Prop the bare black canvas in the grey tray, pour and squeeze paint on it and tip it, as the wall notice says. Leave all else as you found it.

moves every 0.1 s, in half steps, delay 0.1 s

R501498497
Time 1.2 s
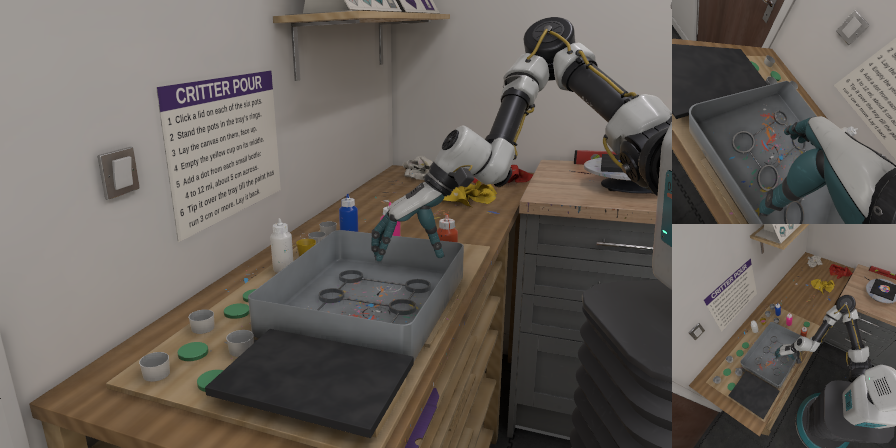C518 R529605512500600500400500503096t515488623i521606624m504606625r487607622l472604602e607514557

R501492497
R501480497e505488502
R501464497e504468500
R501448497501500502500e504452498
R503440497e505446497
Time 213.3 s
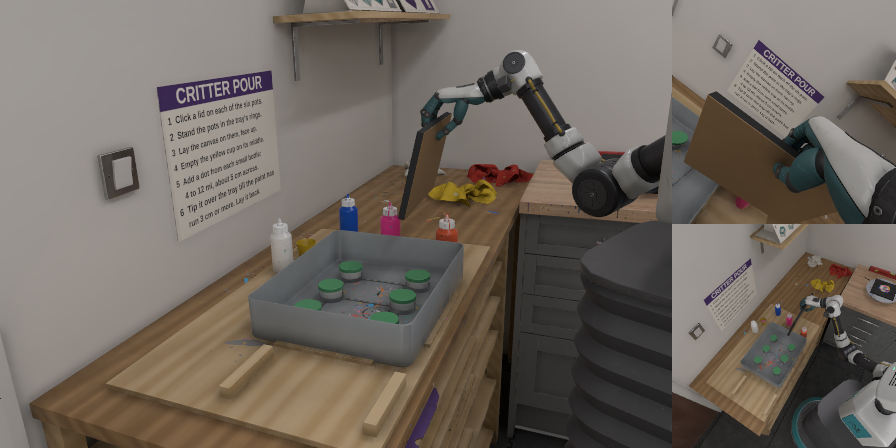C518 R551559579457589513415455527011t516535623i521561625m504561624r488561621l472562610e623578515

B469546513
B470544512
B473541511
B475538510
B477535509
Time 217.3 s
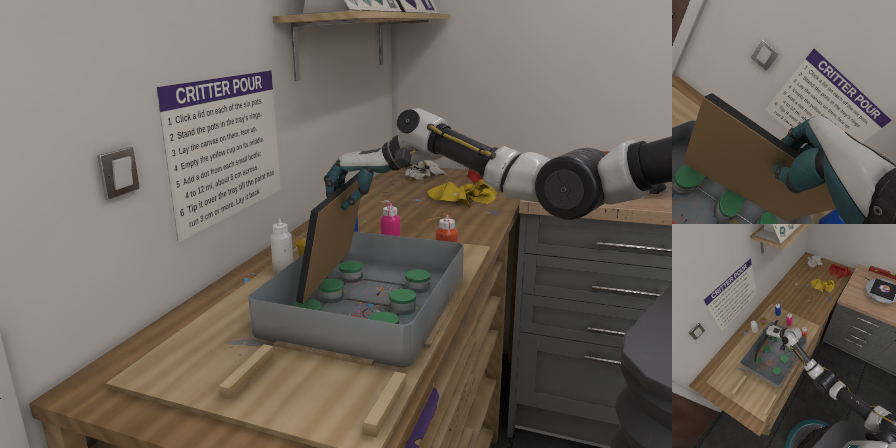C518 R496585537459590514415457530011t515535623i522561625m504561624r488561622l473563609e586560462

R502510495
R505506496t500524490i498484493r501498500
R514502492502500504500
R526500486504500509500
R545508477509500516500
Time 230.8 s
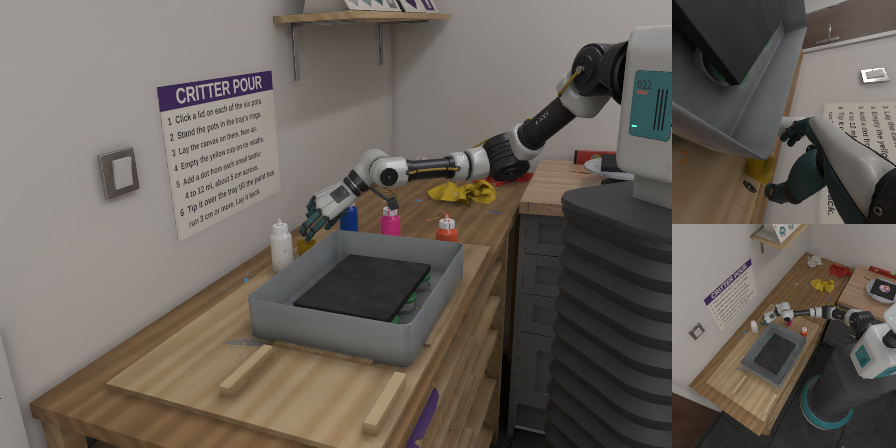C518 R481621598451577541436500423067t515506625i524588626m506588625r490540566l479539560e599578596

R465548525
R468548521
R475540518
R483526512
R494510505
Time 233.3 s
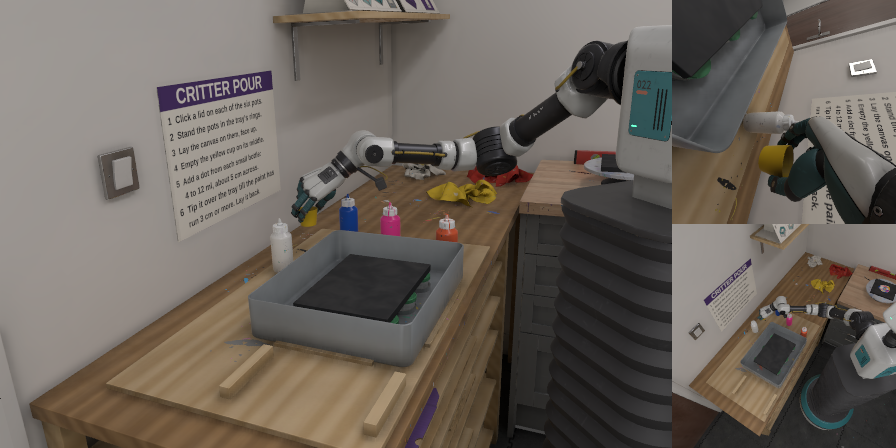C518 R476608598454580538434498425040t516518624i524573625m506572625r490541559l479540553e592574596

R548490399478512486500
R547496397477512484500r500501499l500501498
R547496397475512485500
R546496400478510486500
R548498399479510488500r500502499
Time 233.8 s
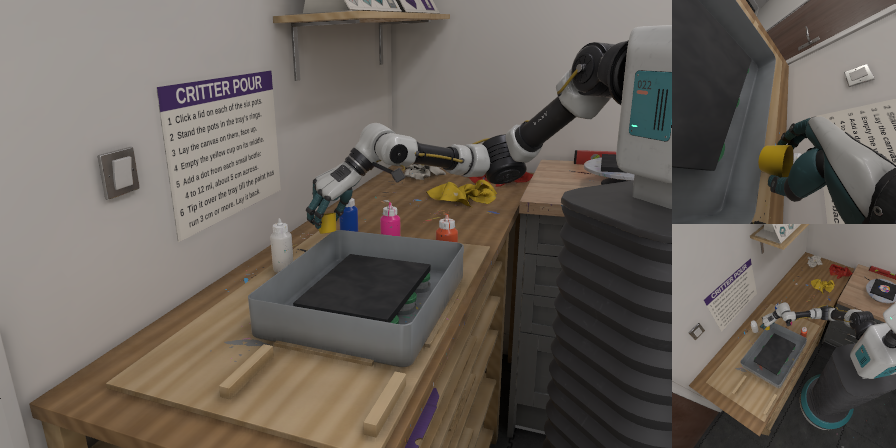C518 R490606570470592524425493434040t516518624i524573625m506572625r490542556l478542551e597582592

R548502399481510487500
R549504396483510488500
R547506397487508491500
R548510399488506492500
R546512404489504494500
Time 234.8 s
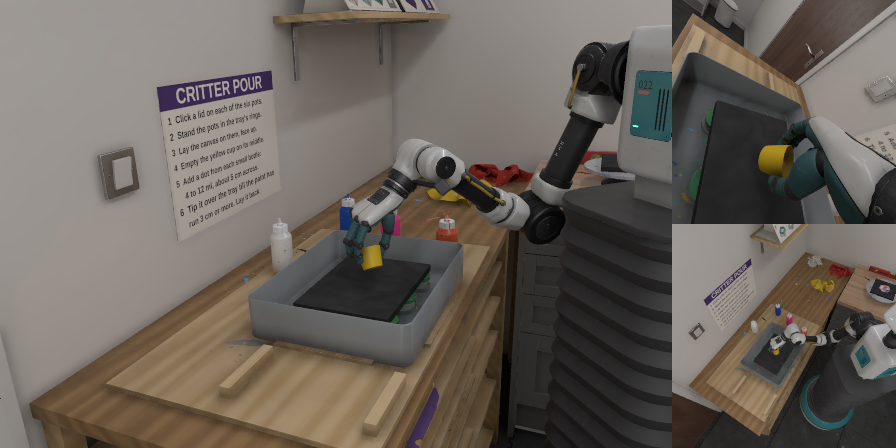C518 R511611527484599507417491445040t516518624i524573625m506572625r490543556l478542550e605604552

hold
hold
hold
hold
hold
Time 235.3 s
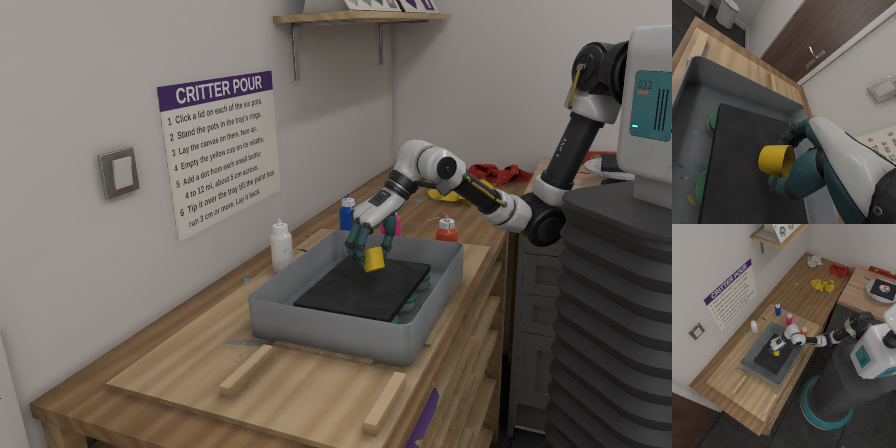C518 R511611527485599507417491444040t516518624i524573625m506572625r490543556l478542550e605604552

hold
R501496497
hold
R501498497497500499500
R501498502484500494500
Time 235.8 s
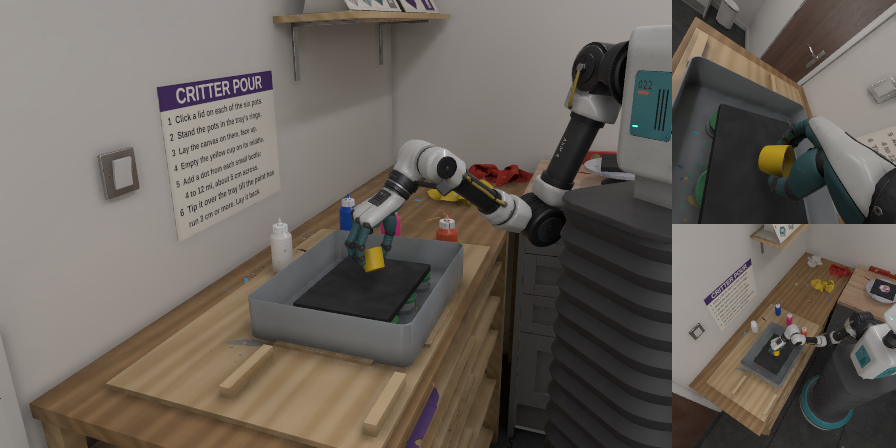C518 R511611527485599507417491444040t516518624i524573625m506572625r490543556l478542550e605604552

R500498504470500487500
R498498510459500482500
R499500512455500479500
R499500512457500478500
R499498507463500482500
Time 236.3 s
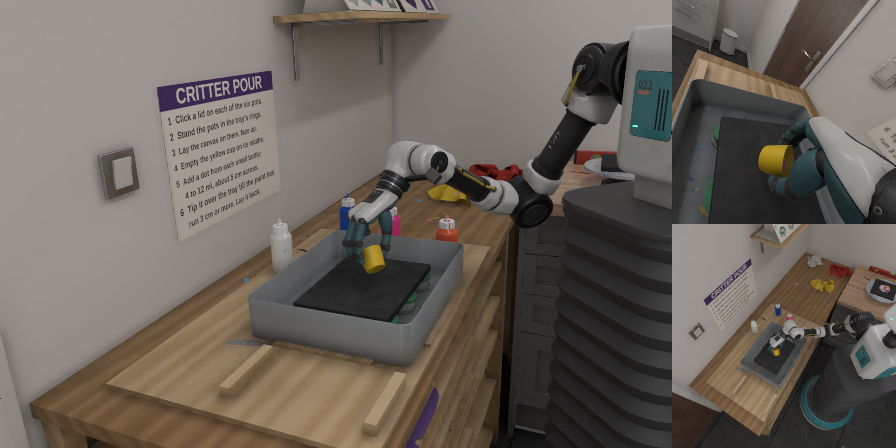C518 R511612528498598478416486448040t516518624i524573625m506572625r490543556l478542550e602595577

R498498505467500485500
R498496505470500487500
R496494506473500488500
R496492506474500488500
R497490508475500489500
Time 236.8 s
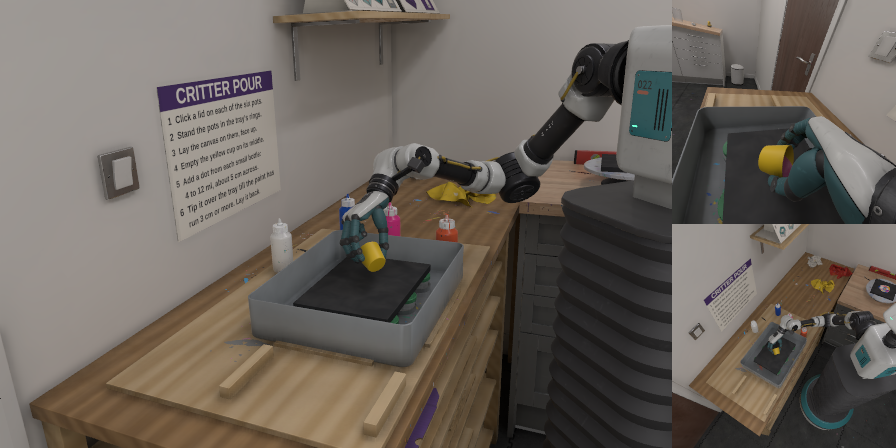C518 R510611528509589455414484451040t516518624i524573625m506572625r490543556l478542550e601588587

R497488508475500489500
R497488508477500488500
R496486506475500489500
R498486505475500489500
R496486506474502488500
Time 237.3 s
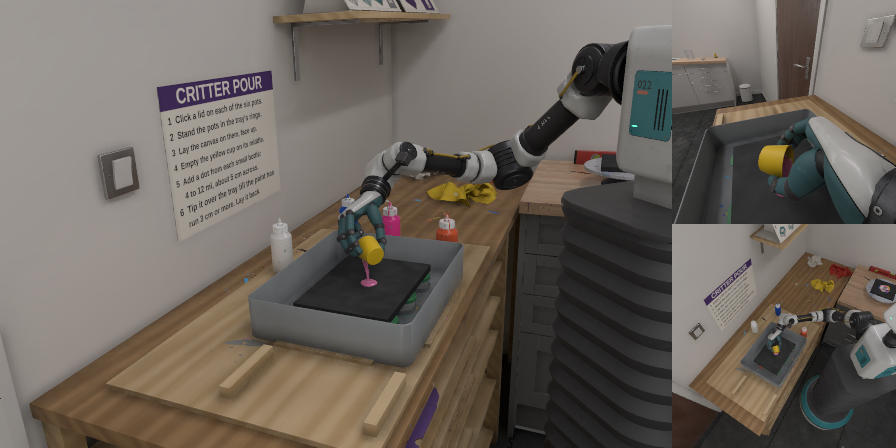C518 R510609530518576437413483455040t515518624i524573625m506572625r490543556l478542550e599582593

R496486506474500488500
R497486508474500488500
R497486508472500487500
R497484508469500486500
R495482509467500485500
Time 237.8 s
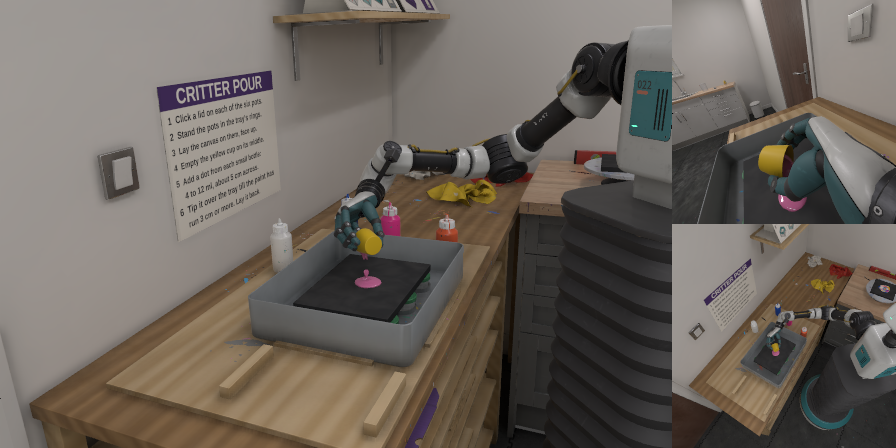C518 R509605532525557422410483459040t516518624i524573625m506572625r490543556l478542550e597579595

R496482511466500483500
R496482511463500482500
R498482510461500483500
R495482509461500483500
R495484509461500483500
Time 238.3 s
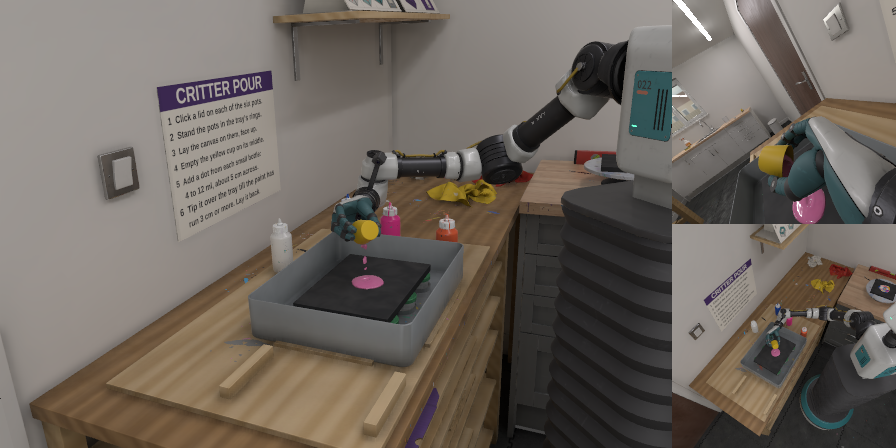C518 R508600534531526409408484464040t515518624i524573625m506572625r490543556l478542550e593579592

R498486505467500485500
R500490504475500489500
R501492502
R502494499497500497500
hold
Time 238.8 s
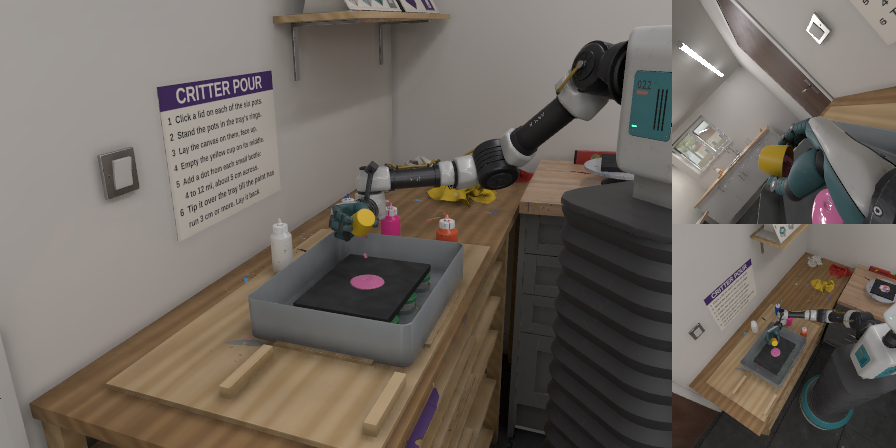C518 R507597536532499405406486468040t515518624i524573625m506572625r490543556l478542550e591581589

hold
hold
R502498499
hold
hold
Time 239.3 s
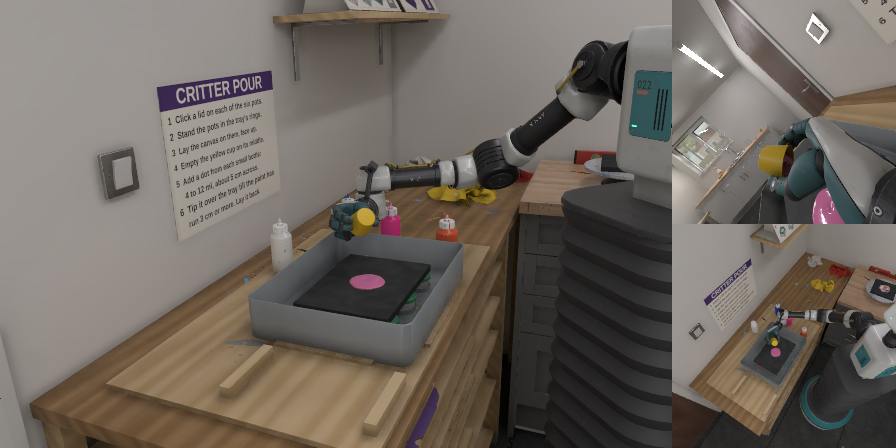C518 R507597536532499405406487468040t515518624i524573625m506572625r490543556l478542550e591580589

hold
hold
hold
hold
hold
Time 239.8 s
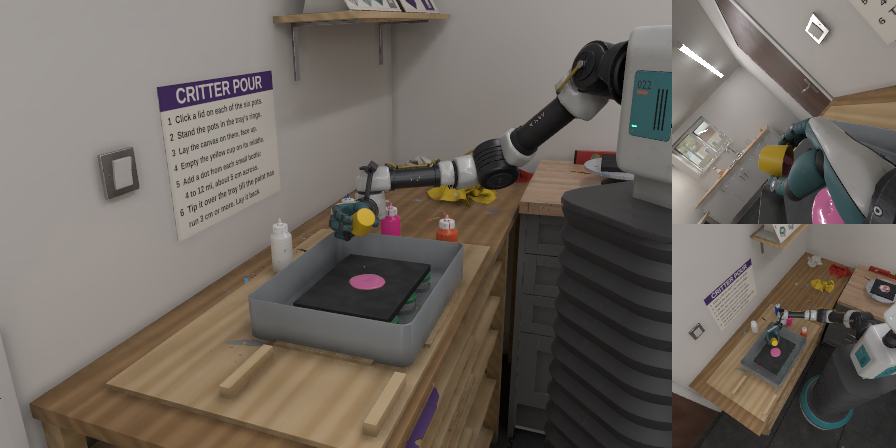C518 R507597536532499405406487468040t515518624i524573625m506572625r490543556l478542550e591580589

hold
hold
hold
hold
hold
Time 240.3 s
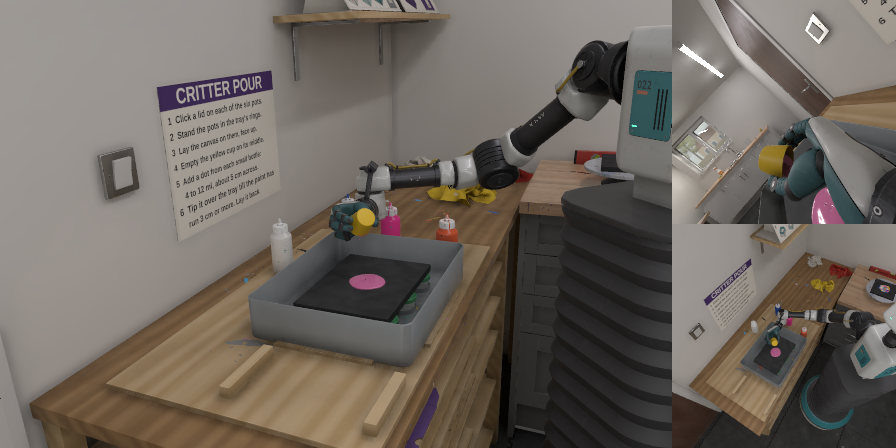C518 R507597536532499405406487468040t515518624i524573625m506572625r490543556l478542550e591580589

hold
hold
hold
hold
hold
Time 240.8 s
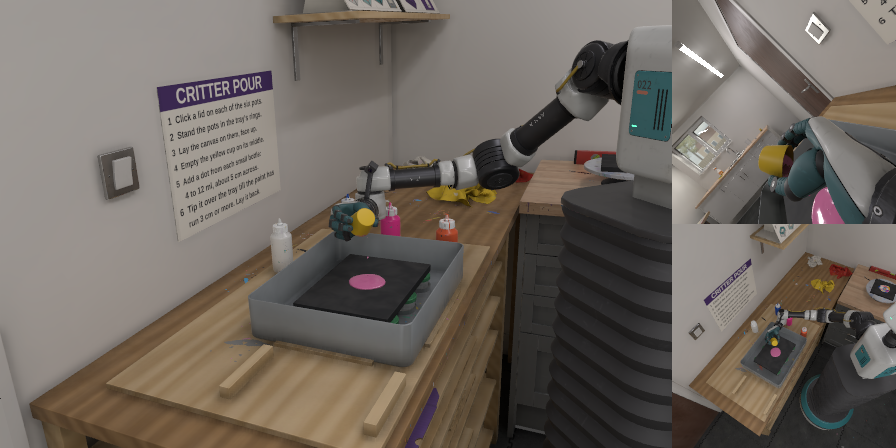C518 R507597536532499405406487468040t515518624i524573625m506572625r490543556l478542550e591580589

hold
hold
hold
hold
hold
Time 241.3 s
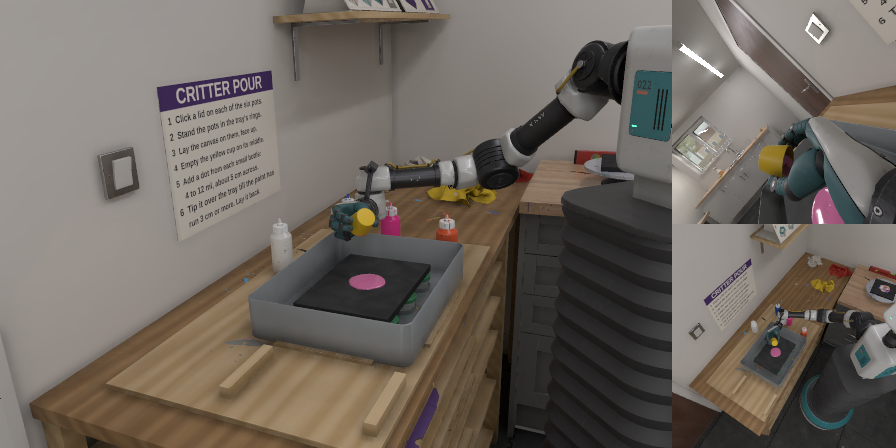C518 R507597536532499405406487468040t515518624i524573625m506572625r490543556l478542550e591580589

R504502494514500507500
R506508489531500514500
R510512484548500522500
R511516482556500527500
R512520479562500529500
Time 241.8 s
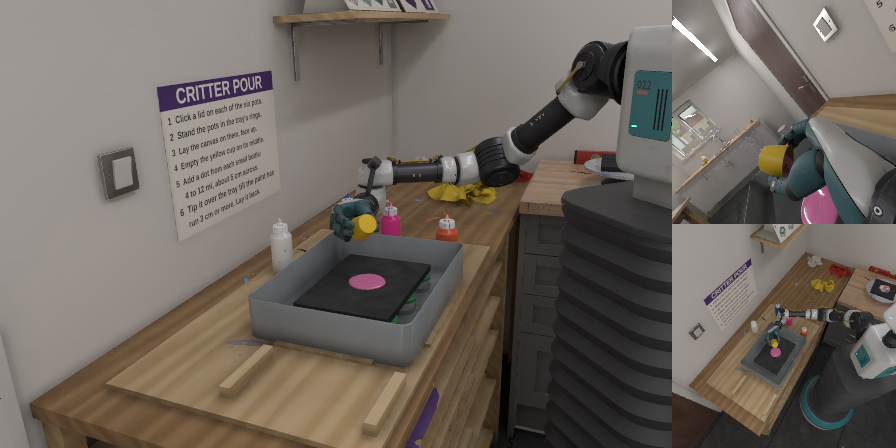C518 R508600534531525408408485465040t515518624i524573625m506572625r490543556l478542550e594579593

R512522477562500529500
R512520477562500529500
R511520475562500529500
R511518475563500531500
R510516478563500531500
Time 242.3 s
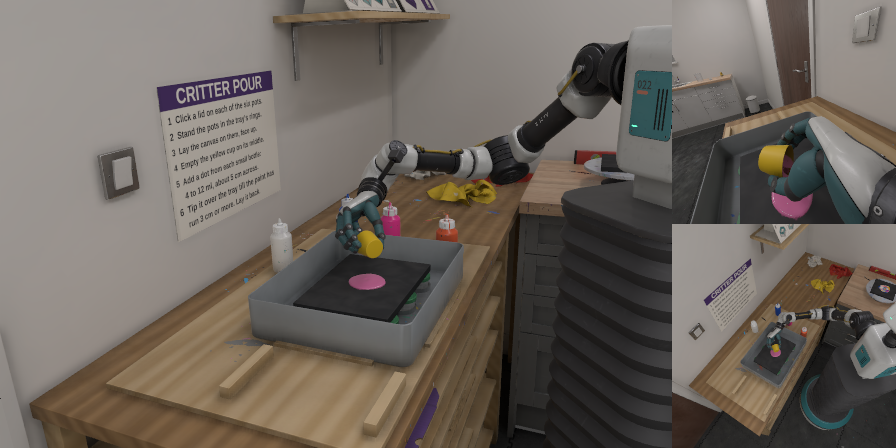C518 R510608530518574435412483455040t515518624i524573625m506572625r490543556l478542550e600582592

R508510479563500531500
R509508481563500528500
R507504481563500528500
R505498487562500529500
R492488517556498527500
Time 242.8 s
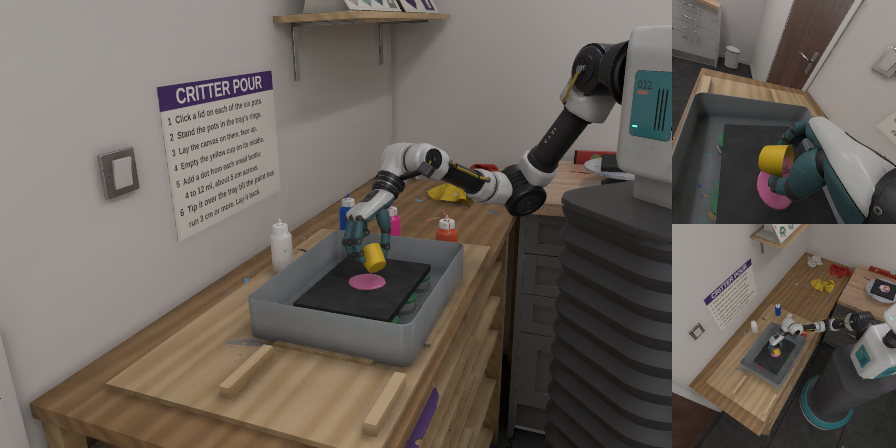C518 R511611527498597478416486448040t515518624i524573625m506572625r490543556l478542550e603596574

R478480552550496523500
R459472589540492519500
R449472609526492514500
R443472621521490512500
R444478618520490511500
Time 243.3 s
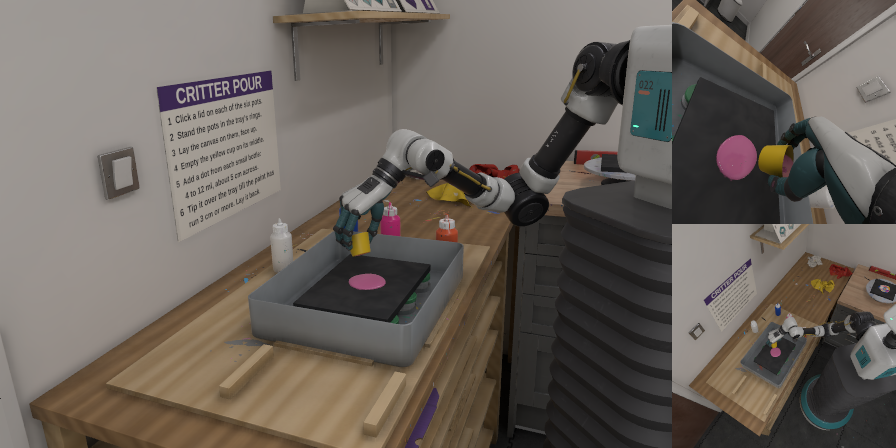C518 R503607543479597515420491440040t516518624i524573625m506572625r490543556l478542550e600596573

R446484617521488512500
R446488617522488514500
R446494617525488515500
R445498620525488515500m500494498
R443502621525486515500
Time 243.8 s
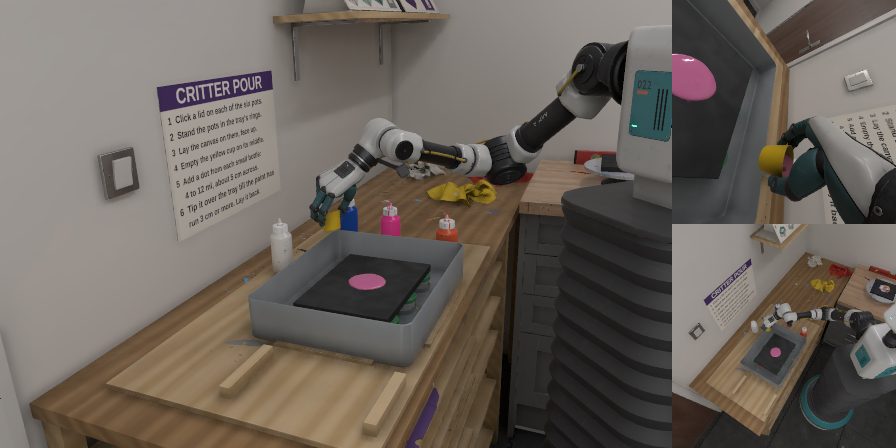C518 R487604577465589531428496430040t515518624i524573625m506572625r490543556l478542550e595576596

R444508618525486515500
R452536606524488513500
R460568586518492511500
R478596548512494508500
R493604514
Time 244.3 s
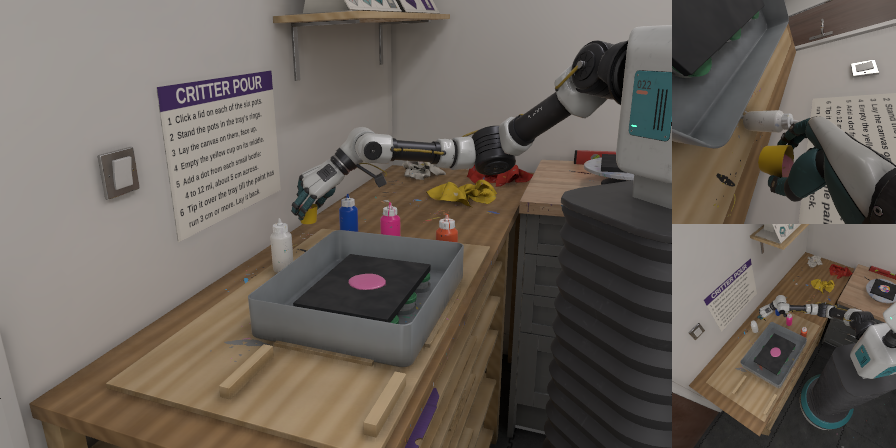C518 R473613605453578542436502423040t515517624i524573625m507572625r490543556l478542550e589576593

R503592497
R504570494
R503546497
R503528497t500507499i499497500m500496499
R503512497t500502500i500499500m500499500
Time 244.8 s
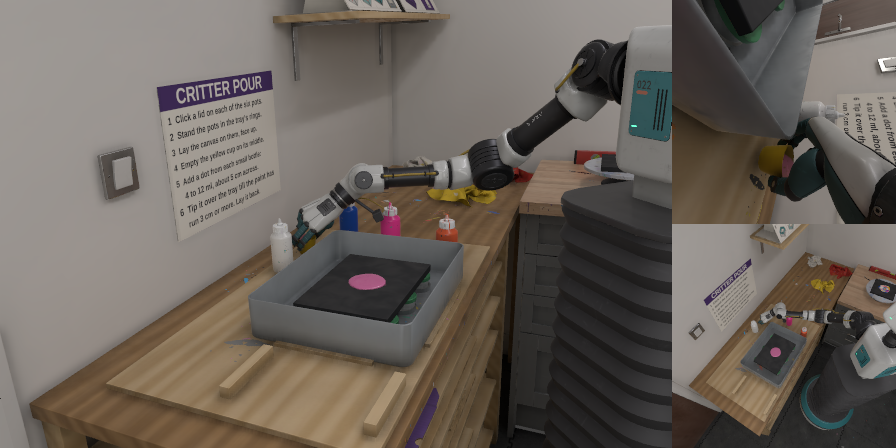C518 R473631605451576542436502423040t515517624i524573625m507572625r490543556l478542550e587580586

Rt500499500i500501500m500501500
R503496497t500497500i500503500m500503500
Rt500495500i500505500m500505500
Rt500485500i500516500m500518500r500498504l500499504
Rt500488500i500514500m500515500l500499503
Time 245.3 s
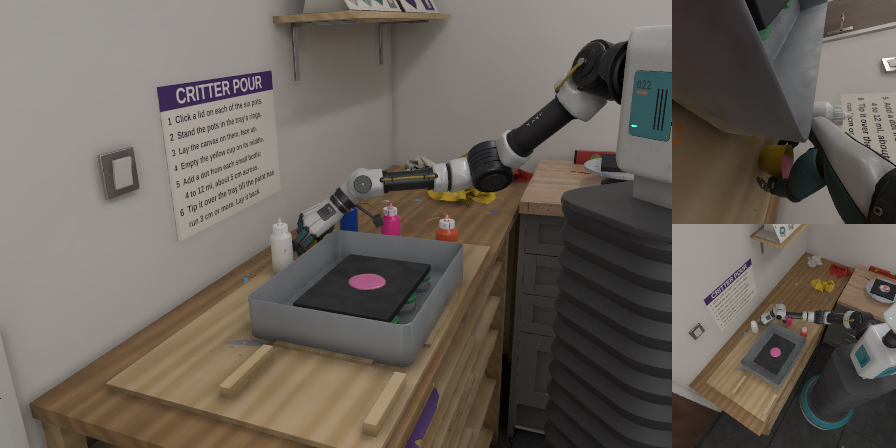C518 R473634605452577542436502423046t515514624i524576625m507575625r490543556l478542550e586581585

Rt500493500r500498507l501498506
Rr500499504l501499502
Rl501498503
Rr500500502l501499503
hold
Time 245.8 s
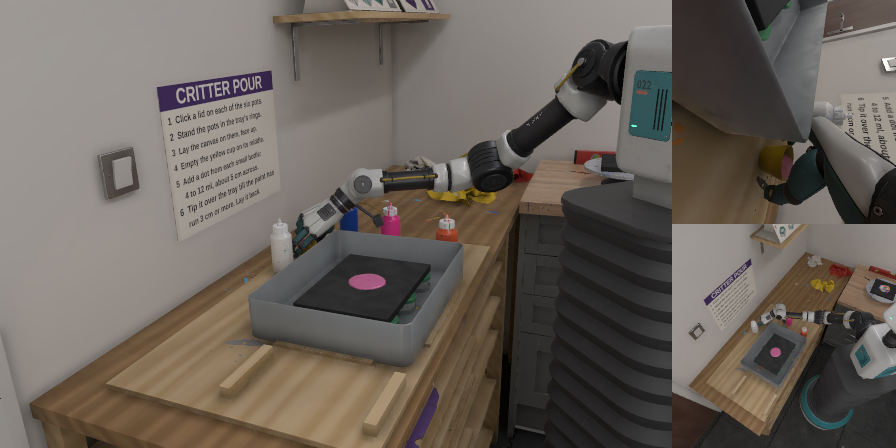C518 R473634605452577542436502423071t515504625i524590625m507590625r490541562l479539556e586581585

Rr500500502
Rr500500502l500500501
hold
Rr500499501
hold
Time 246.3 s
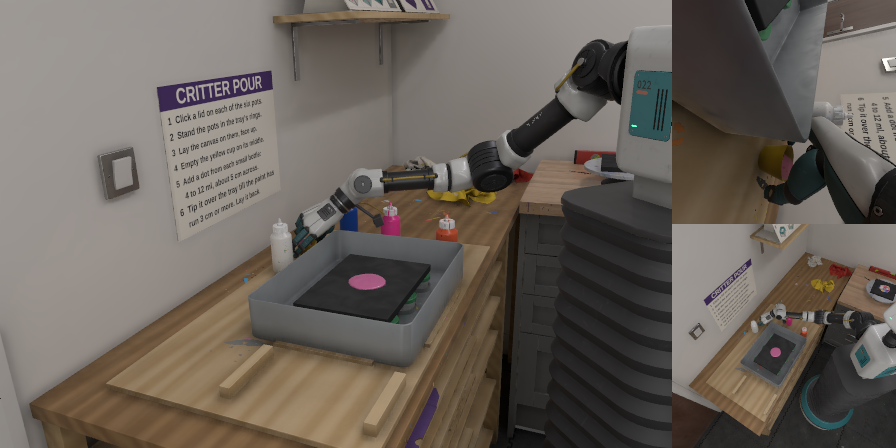C518 R473634605452577542436502423071t515504625i524590625m507590625r490541565l479539559e586581585

hold
R504494498
hold
hold
R502496499
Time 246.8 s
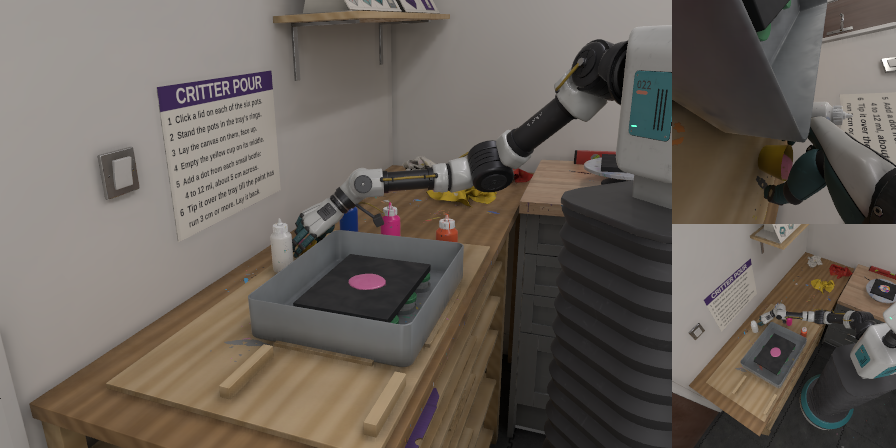C518 R473633605452577542436502423071t515504625i524590625m507590625r490540566l479539559e587581585

hold
hold
R513478490
R524458480
R532442474
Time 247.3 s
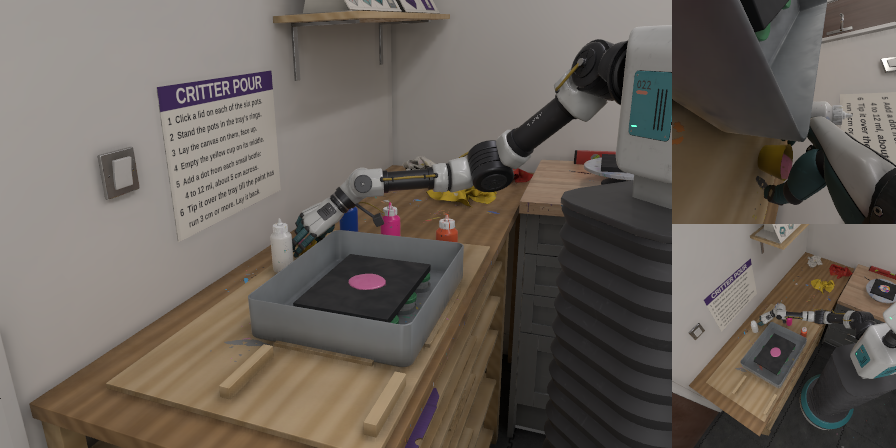C518 R474631604452577542436502423071t515504625i524590625m507590625r490540566l479539559e590581588

R533438472
R530440473
R524448476497502499500
R510456484488510499500
R496460491475520498500
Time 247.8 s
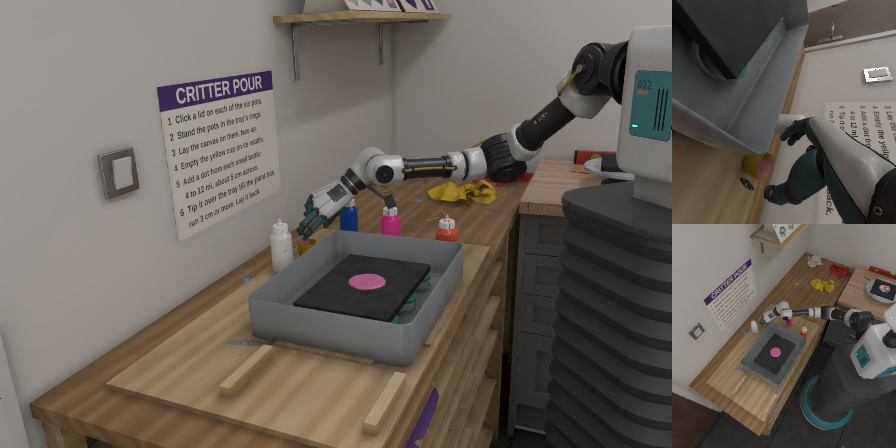C518 R481619599452577542436502423071t515504625i524590625m507590625r490540566l479539559e597578596

R485462496462530498500
R482462495454536497500
R483468497450538497500
R486476498450540497500
R488484499447540496500
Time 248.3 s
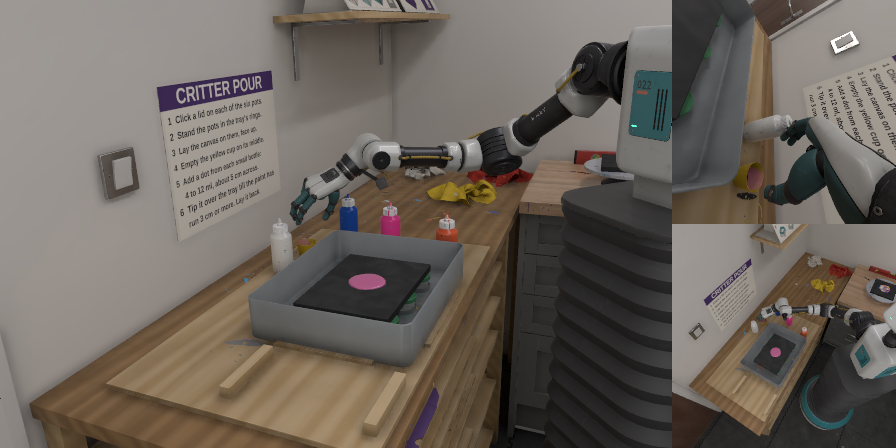C518 R478611597463589526419483444071t515504625i524590625m507590625r490540566l479539559e595574597

R490492498450538497500
R496496500469526499500
hold
R503496497498502501500
hold
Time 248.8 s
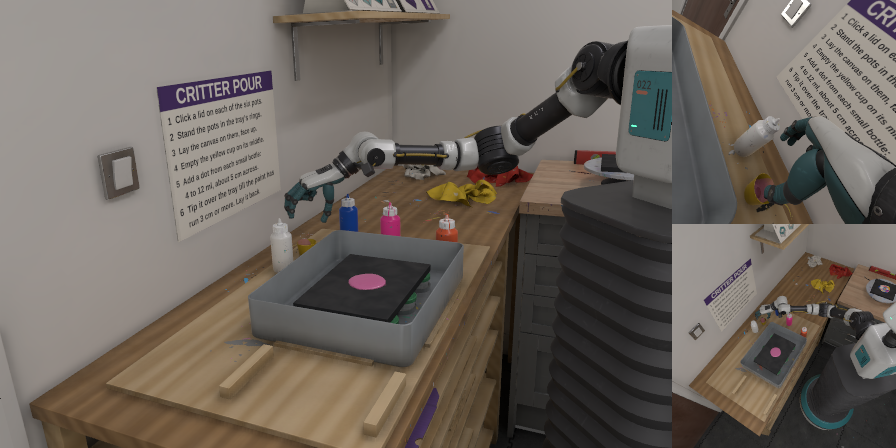C518 R476610597469595505408471474071t515504625i524590625m507590625r490540566l479539559e593574597

hold
Rt500499500i500501500
Rt500496500i499505500m499503500r500499505l500500502
Rt500490500i498511500m499508501r499502527l502497512
Rt500487499i498513500m498513501r496528551l499510539
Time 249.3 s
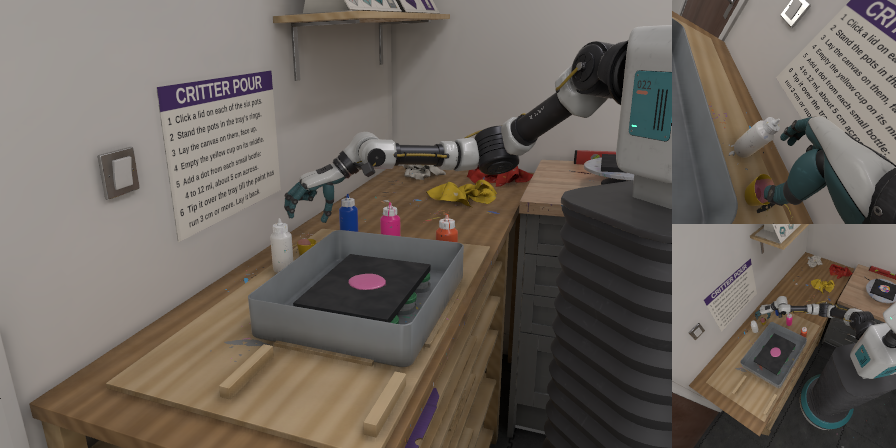C518 R476610596469595505408471474073t515503625i524591625m506590625r490540567l479538559e593574597

R502496499t500488498i498508500m498513500r496561550l494543547
Ri499505499r497561529l491563531
Rr501537507l494553508
Rr501516498l499528495
Ri500502499m500501500r501508499l501509496
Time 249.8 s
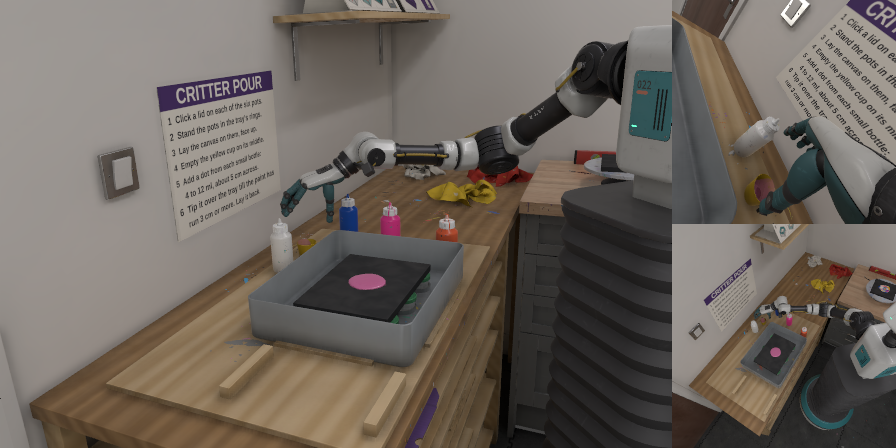C518 R476610597469595505408471474096t515488623i521604625m504606625r487599623l472593607e593574597

Rl500506497
hold
Rt500506502i500498501m500497500r500497500l499496502
R498500496490508498500t500511502i500490500m500488500r500488500l500490505
R494502496477518497500t500515501
